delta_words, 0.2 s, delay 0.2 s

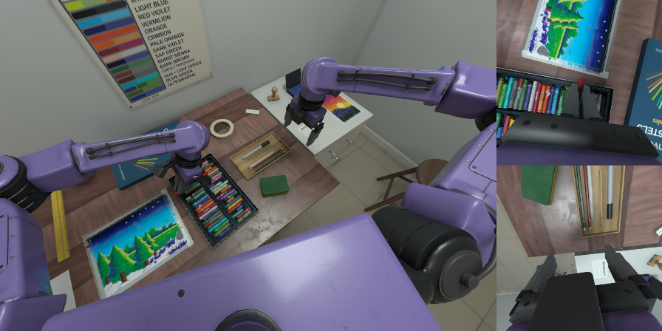R 170 493 403, 0 100 0, -63 0 78, 94. L -218 560 229, -37 88 -30, -63 0 77, 9. Base. Head -17 61. Camera 634, 0 87 49, 100 0 0

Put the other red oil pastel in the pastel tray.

R left 1 open 1 L right 22 down 39 away 11 cw 1 close 3 B500500500 E500500
